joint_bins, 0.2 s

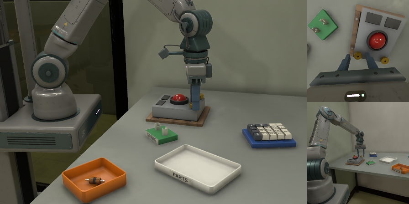R joints -16 31 -45 101 25 59 138, 538 -152 61, 0 0 -100, -6 100 0, 47. Torso joints 334. Camera 512 -1092 396, -9 94 -33, 100 9 -3

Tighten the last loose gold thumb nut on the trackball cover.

128 128 128 128 128 128 128 110 128
